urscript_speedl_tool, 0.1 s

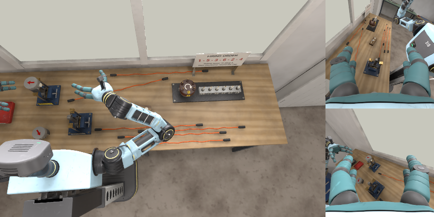R -303 775 374, -71 31 63, 70 29 65, 112, tips 19 -66 131, 19 66 131, -19 66 131, -19 -66 131. L -700 854 339, 92 40 7, 20 -29 -94, 112, tips 19 66 131, 19 -66 131, -19 -66 131, -19 66 131. Base. Camera 1306, 2 95 31, 100 -2 0

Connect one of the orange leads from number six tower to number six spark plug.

speedl(in_tool([0.000, 0.000, 0.000, 0.00, 0.00, 0.00]), a=5) # right
rq_move(0) # right
set_thumb([0.000, 0.000, 0.000]) # right
set_index([0.000, 0.000, 0.000]) # right
set_middle([0.000, 0.000, 0.000]) # right
set_ring([0.000, 0.000, 0.000]) # right
speedl(in_tool([0.000, 0.000, 0.000, 0.00, 0.00, 0.00]), a=5) # left
rq_move(0) # left
set_thumb([0.000, 0.000, 0.000]) # left
set_index([0.000, 0.000, 0.000]) # left
set_middle([0.000, 0.000, 0.000]) # left
set_ring([0.000, 0.000, 0.000]) # left
set_base([0.221, 0.006, 0.00])
